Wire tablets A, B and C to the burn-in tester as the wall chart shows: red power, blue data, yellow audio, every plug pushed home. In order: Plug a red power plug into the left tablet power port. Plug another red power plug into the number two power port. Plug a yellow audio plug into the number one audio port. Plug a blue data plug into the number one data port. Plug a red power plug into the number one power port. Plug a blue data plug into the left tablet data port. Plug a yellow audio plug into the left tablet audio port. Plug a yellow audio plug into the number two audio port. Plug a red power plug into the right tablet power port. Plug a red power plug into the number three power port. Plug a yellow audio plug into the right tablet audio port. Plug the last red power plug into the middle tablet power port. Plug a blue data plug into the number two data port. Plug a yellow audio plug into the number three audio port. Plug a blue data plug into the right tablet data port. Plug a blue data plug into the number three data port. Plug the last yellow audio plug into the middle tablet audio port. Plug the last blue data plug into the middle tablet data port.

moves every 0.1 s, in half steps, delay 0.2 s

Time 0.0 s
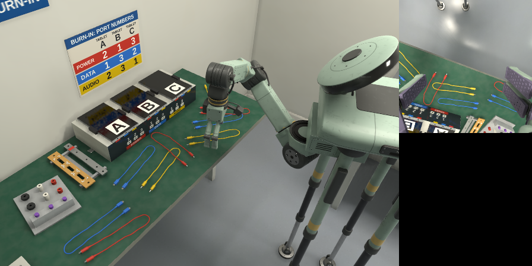C543 R519700463500600500472500404120e556683533

hold
B500501499
B501504496
B503507493
B504511490
B506515486
B507518482
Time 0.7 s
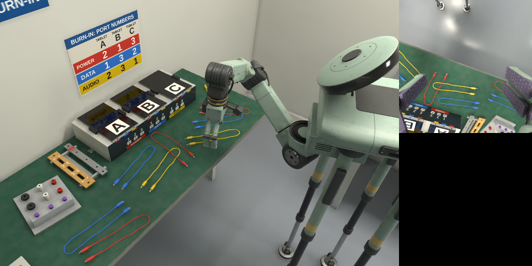C543 R518700463500600500471500404120e555683533

B508521479
B509524476
B510527473
B511529471
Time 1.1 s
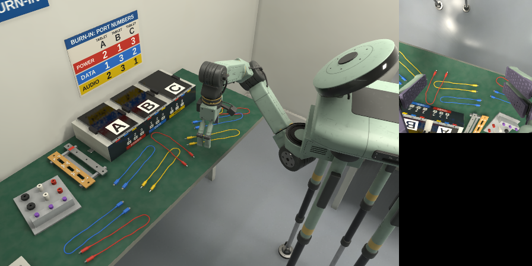C543 R512700465500600500465500406120e554683532

B513532468
B514535465
B515537463
B515539462
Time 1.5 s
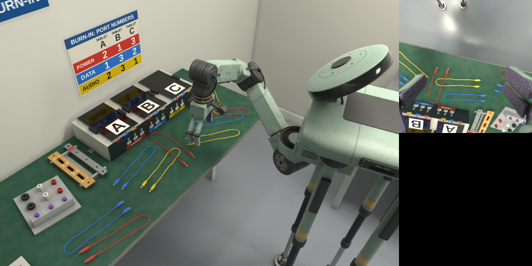C543 R504700467500600500457500410120e551683530

B516540460
B517541459
B517542458
B517544456
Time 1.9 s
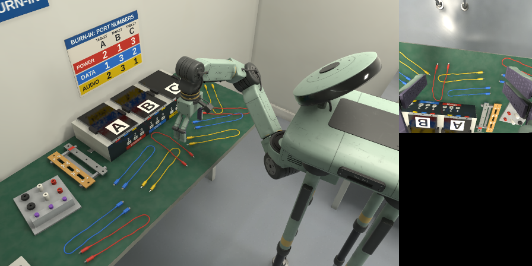C543 R494700471500600500446500416120e548683528

B517544457
B518543457
B518543456
B518543456
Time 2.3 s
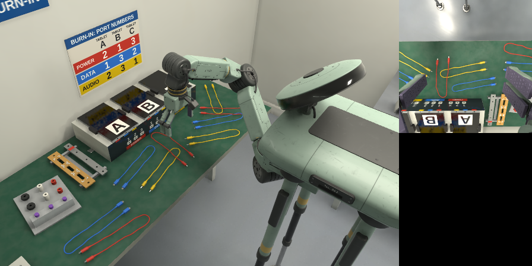C543 R483700477500600500436500424120e544683526

B517542459
B516542459
B515539461
B515538461
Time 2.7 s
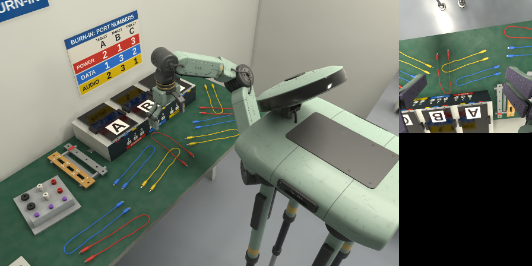C543 R473700485500600500426500433120e540683525

B514536464
B513534467
B513532469
B512529471
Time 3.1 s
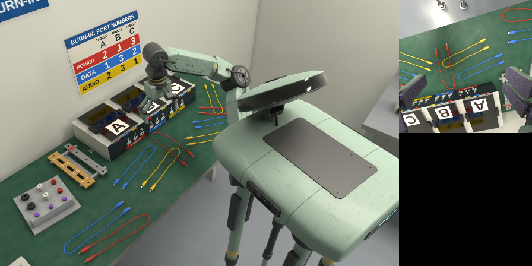C543 R465700493500600500419500442120e537683525

B510527473
B509524476
B507520481
B506516484
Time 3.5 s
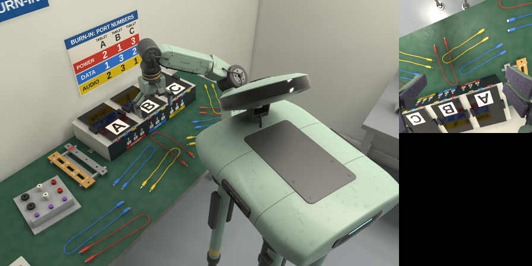C543 R460700499500600500414500449120e535683525

B505513487
B504510490
B503507493
hold
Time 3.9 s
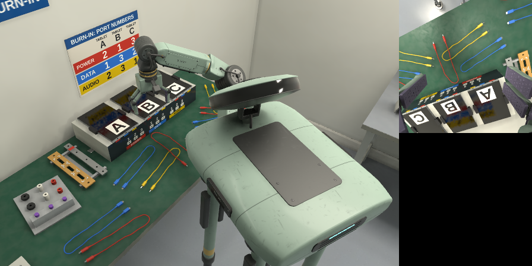C543 R457700502500600500412500453120e533683525

hold
hold
hold
R498502498498500500500
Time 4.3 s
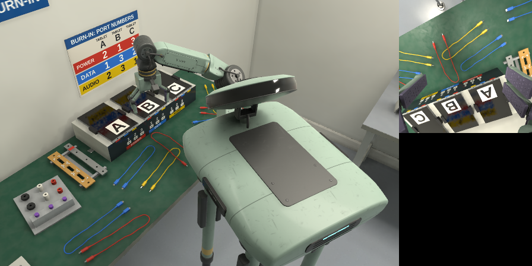C543 R457700503500600500411500454120e533683525

R495504492496498502500
R495506486492494505500e506504501
R492508481489492507500e510504503
R488510475485492509500e508508505
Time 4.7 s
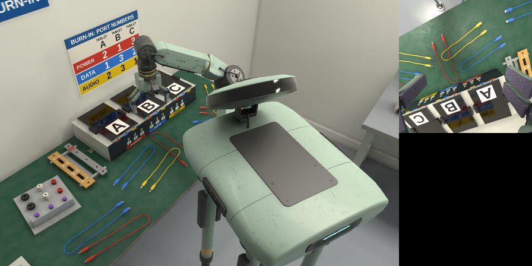C543 R456701502499600498412498453120e533683525

R485510467479490510500e511510507
R484510459475488512500e513512507
R484508453473488516500e515516509
R483504447469486519500e517518511
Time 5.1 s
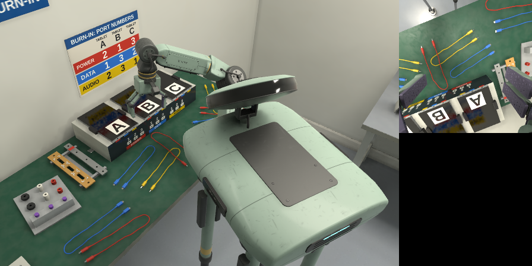C543 R454703496493599485416486447120e536685527

R481498441466486521500e519518510
R481490437462488521500e521522512
R482482435458490524500e523524512
R482472433454492528500e527528512
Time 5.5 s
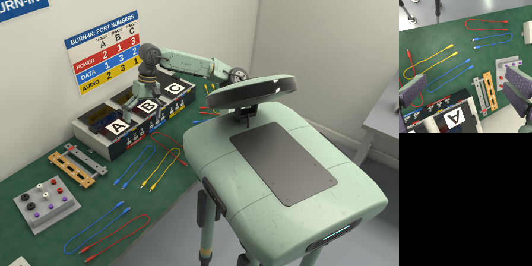C543 R450704483482590461425462445120e539689529

R482462435452496528500e529530512
R483450439448498531500e529532512
R482438449446502531500e531532511
R481428462444508531500e533536511
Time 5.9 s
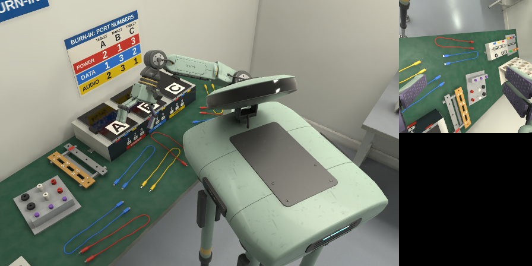C543 R446697469469567433439432460120e545694531

R480420476442514531500e535538509
R479416492442518529500e537540509
R479416512440524527500e537542507
R477420534440532521500e541542505
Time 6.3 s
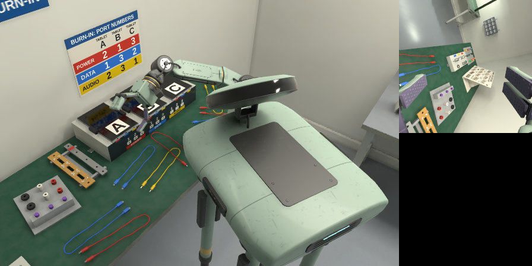C543 R441681461452527417456410496120e552701532

R479424556439536515500e542542502
R486430567436536506500e542534496
R491436577433536494500e545526492
R497450581432532484500e543516486
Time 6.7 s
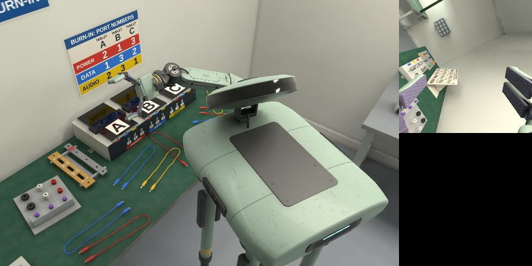C543 R437664470432484428473415545120e561709532

R498468574426526474500e541510484
R501482556413514463500
R503492530402500454500
R503506512395494451500
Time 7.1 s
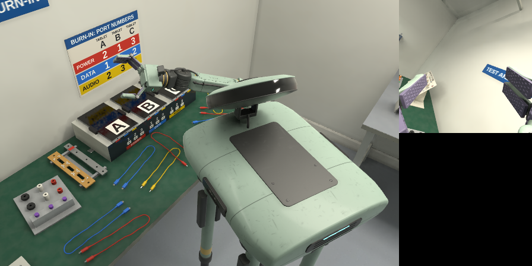C543 R436654486415466460477456587120e570710529

R504522502395494451500
R506538495395494451500
R509554487397498451500
R512568481399502448500
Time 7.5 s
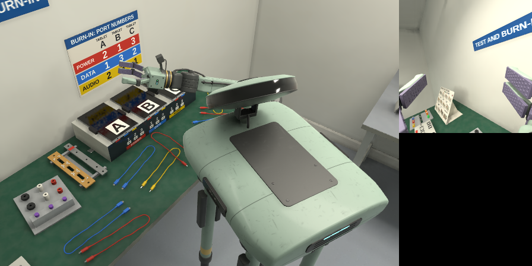C543 R437657489405477481473540588120e576706524

R518578474405506448500e518482478
R524590472409510448500
R527612490425520442500
R525636538466526437500
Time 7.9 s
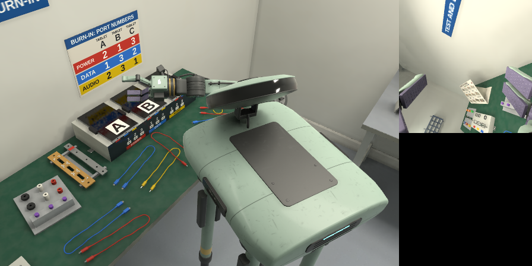C543 R440673484400506492503595532120e580703519

R527646582509520437500e504498496
R535644599531510437500e502498498
R546632592533500437500e500496498
R557620577529492437500e500494498
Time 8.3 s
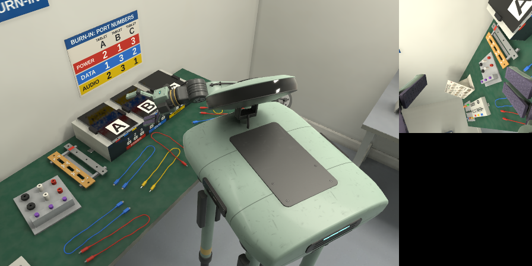C543 R447703494412548505548587511120e582703518

R566608565523488442500e500496498
R571596552517484444500e500498500
R572586542513480447500e498498500
R573574534510478451500e498496498
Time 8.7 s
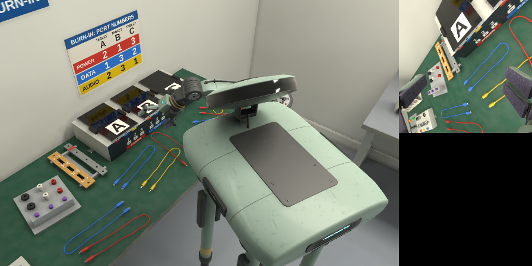C543 R460728510440579512578555529120e583704518

R572564526504478453500e500496500
R568552518501478460500e498496500
R562544515499480464500e498498500
R555536511497480468500e496496500
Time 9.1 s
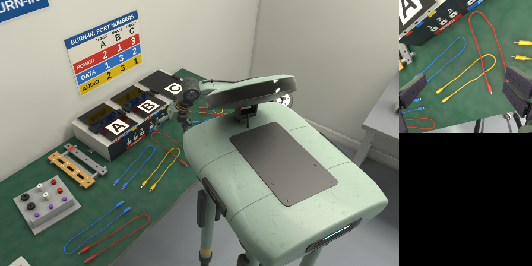C543 R476744516470595508586523545120e583704518

R549528508496482472500
R543522506496484478500
R532516503496488482500
R526512502497490486500
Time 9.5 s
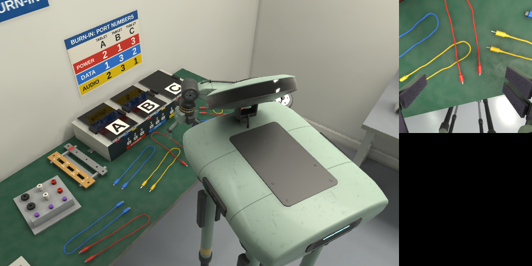C543 R488751518491600503582506557120e583705518

R516508501497494490500
R508504501e496494498
R502502500500498498500e500492496
R500500500
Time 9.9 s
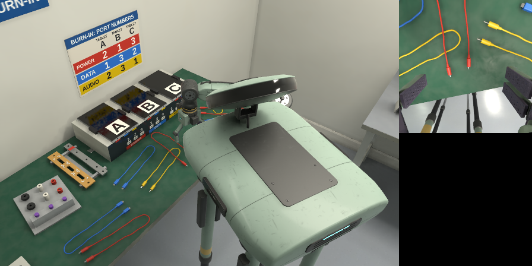C543 R493754518499600500579501562120e583705518

hold
hold
R500510500500500500460
R500520500500500498460
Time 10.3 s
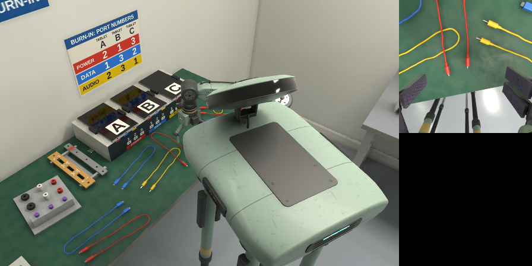C543 R493754518500600500578500562120e583704518

R500522500500500500460
R500522500500502500460
R500522500502502500460
R500522498502500500460
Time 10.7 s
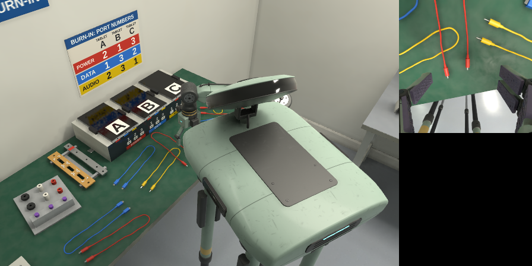C543 R494758518500600500579500562098e583706518

R500522500500500500460e502502500
R500522500500500500460
R500522500500500500460
R500522500500500500465
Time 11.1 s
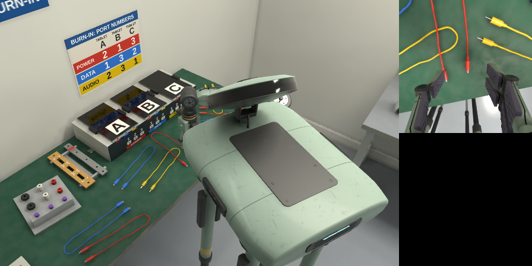C543 R493763518501600500579499562061e583707519

R500522500
R500522500
R500512500
R500504500
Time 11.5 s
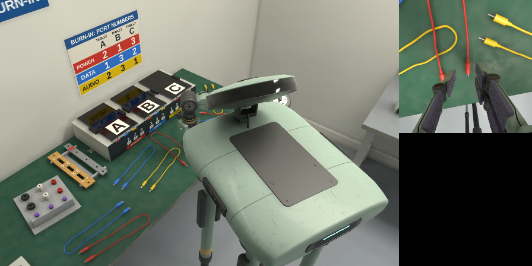C543 R493768518501600500579499562026e583710520

hold
hold
R502518502
R504536504500498502500e508516499
R506544505e508522499
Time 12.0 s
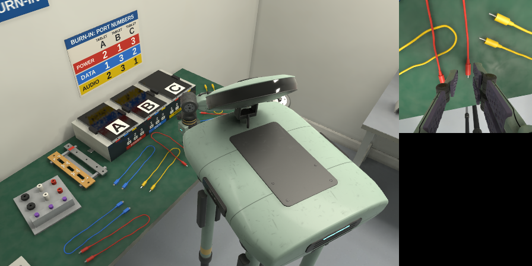C543 R494770518501600500579499562026e584711520

R505540506500496502500e508520499
R502524504500498500500
hold
hold
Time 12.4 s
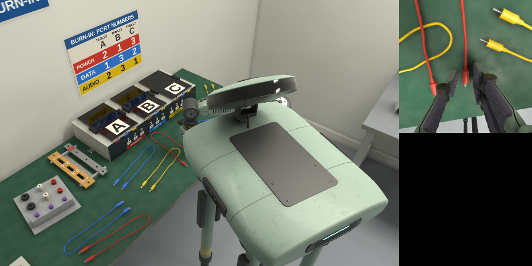C543 R495778519500600500578500563026e585715520

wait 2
R500502500
R500506500
R500508500
R500508500
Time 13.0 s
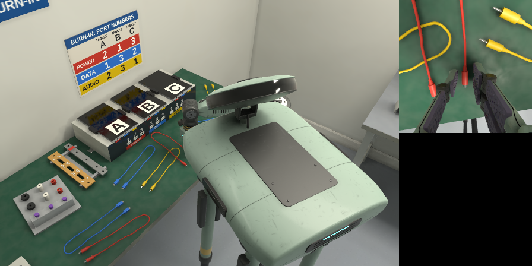C543 R495779519500600500578500563026e585715520

R500510500
R500510500
R500500500
hold
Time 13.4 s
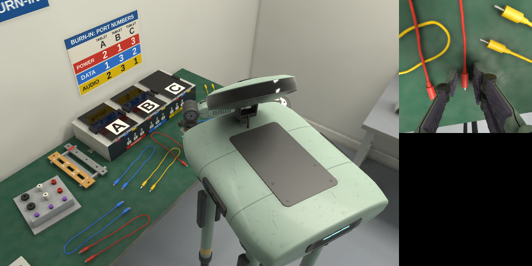C543 R495780519500600500578500563026e585716521

hold
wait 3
R494500505
R491498507500500500474
R492498505
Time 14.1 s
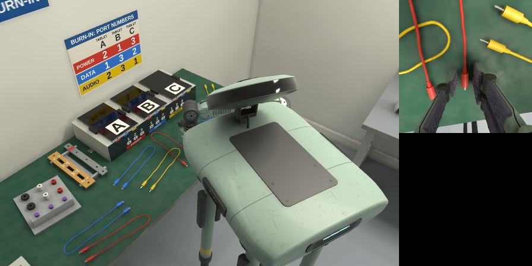C543 R495780519500600500578500563026e585716521

hold
hold
hold
hold
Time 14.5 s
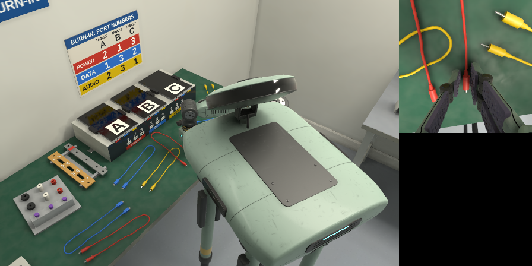C543 R493780520500600500578500563012e584716522

hold
hold
hold
hold
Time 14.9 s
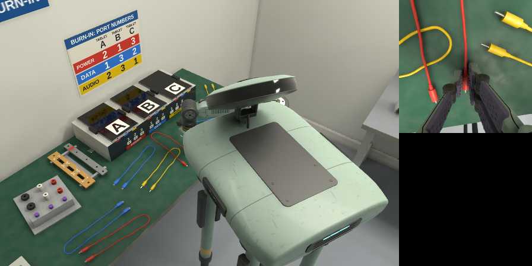C543 R493780520500600500578500563011e584716522

R500472500500504500500
R500442500500514500500
R500430500500540500500e500450482
R494430499500564500500e492442483
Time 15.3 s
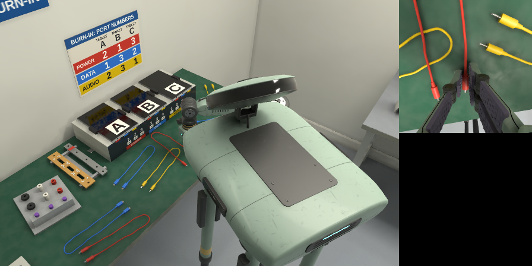C543 R493773520500600500581500559010e584713521

R484430495498576500500e482462498
R473436492498580500500e469482515
R459448486498578498500e454476522
R446460481500578498500e438476529
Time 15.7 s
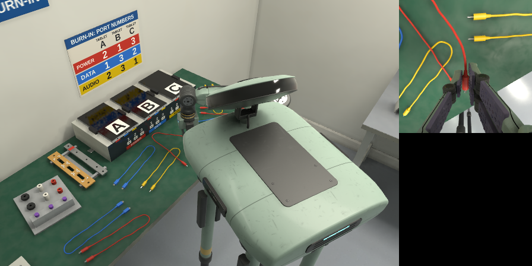C543 R490758519499600500600501509010e581704520

R436476479500578500500e431492538
R434490478500578500500e427504542
R432496476500578500500e423506541
R430498476500580500500e423500533
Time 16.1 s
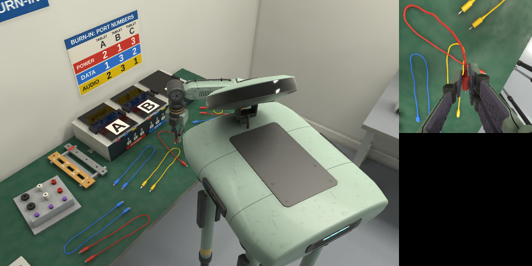C543 R477752515501600500588500453011e566702527

R432500476500578502500e424502527
R432500478500576502500e424510525
R430502478500580502500e421504519
R432502476500578500500e421506515
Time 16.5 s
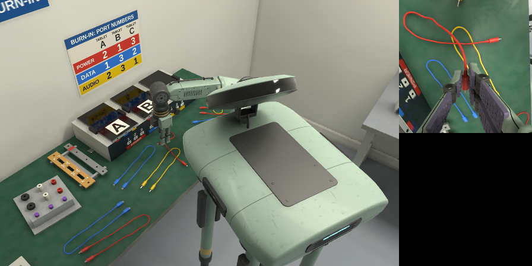C543 R461752510500600500546500411011e548702534

R432500476500580500500e424494507
R434500478500578502500e426498502
R434498478500576502500e426506502
R430502478500576502500e424512501
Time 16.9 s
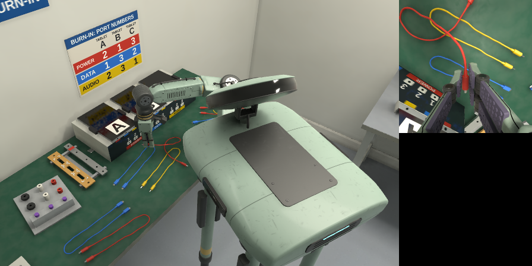C543 R446752505501600500488500401011e530702536

R429506488500566500500
R432510500500550500500
R443510515500528502500
R462510521
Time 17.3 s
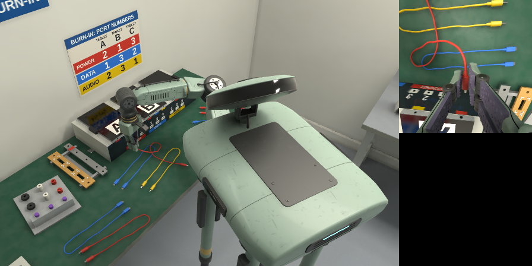C543 R431753502501600500443500418011e514702534

R481506516
R495502506
hold
hold
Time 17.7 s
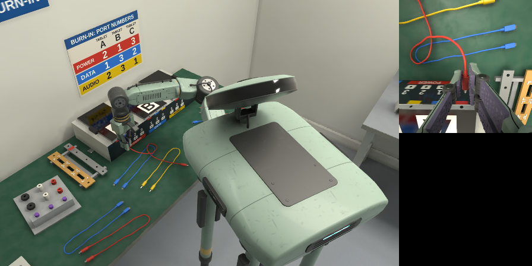C543 R426755505500600500440500420011e511703534

R498500502
R497500506
R495500508
R493500509
R493500509
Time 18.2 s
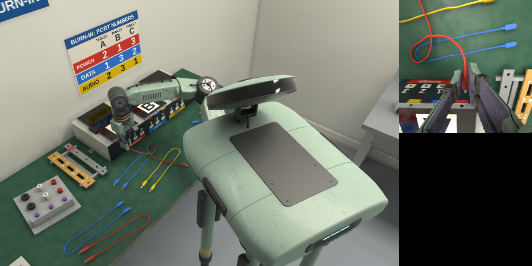C543 R425755506500600500440500420011e510704534

R493500509
R493500509
R493500509
R493500507
